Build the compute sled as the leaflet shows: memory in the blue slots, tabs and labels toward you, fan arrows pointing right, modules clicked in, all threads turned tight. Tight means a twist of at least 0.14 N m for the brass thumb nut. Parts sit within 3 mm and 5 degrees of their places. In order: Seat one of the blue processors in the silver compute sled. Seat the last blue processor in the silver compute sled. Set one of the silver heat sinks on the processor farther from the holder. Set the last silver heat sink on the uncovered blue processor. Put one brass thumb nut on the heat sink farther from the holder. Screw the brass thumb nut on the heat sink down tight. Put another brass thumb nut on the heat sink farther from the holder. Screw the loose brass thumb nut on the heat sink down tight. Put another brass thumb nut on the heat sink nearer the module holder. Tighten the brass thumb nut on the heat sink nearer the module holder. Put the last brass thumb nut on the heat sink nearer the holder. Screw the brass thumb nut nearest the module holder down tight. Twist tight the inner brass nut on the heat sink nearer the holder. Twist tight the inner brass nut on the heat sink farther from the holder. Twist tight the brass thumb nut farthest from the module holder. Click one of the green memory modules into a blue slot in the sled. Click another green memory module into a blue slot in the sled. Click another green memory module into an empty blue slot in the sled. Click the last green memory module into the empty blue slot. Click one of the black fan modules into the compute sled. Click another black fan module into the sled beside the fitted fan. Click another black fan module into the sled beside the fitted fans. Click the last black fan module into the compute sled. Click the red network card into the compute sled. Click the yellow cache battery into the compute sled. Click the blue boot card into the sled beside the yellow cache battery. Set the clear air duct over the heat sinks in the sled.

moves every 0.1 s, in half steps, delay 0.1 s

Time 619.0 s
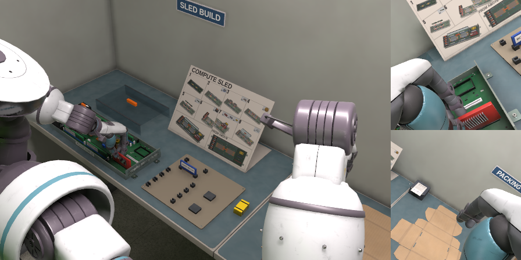C537 R565651402500600499567501574119t521486652i530630654m506630655e527677307 L432766564505600504438506421004t521454654i533431656m508429655e304679562

L503472499t500506499i500491499m500493499
L522460490500508500500t500509500i500489499m501490500
L545458478500516500500t501510501i500489500m501489501
L568472466499526502500t501511500i500490500m501489500e554494527
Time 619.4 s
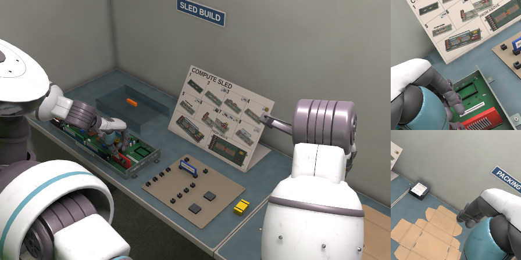C537 R565651402500600499567501574119t521486652i530630654m506630655e527677307 L434760563505600504437506423016t521460653i533423654m508422654e304677562

L586490460499534502500t501511500i500491500m500490500e576498532
L595502456499536502500i500493500m500493500e585506533
L595506456499536502500t500505500m500497500e587510529
L593506455500536500500e589508526
